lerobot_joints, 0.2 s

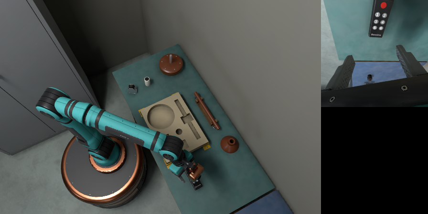R joints 46 -11 109 -10 57 24, 439 -438 994, 18 -41 -90, 91 41 0, 75. Camera 276 -624 2209, 14 41 -90, 91 -42 -5
{"j1.pos": 45.9, "j2.pos": -10.8, "j3.pos": 109.3, "j4.pos": -10.4, "j5.pos": 56.7, "j6.pos": 24.0, "grip.pos": 68}

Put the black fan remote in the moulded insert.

{"j1.pos": 41.9, "j2.pos": -10.5, "j3.pos": 112.2, "j4.pos": -21.6, "j5.pos": 54.0, "j6.pos": 44.3, "grip.pos": 68}
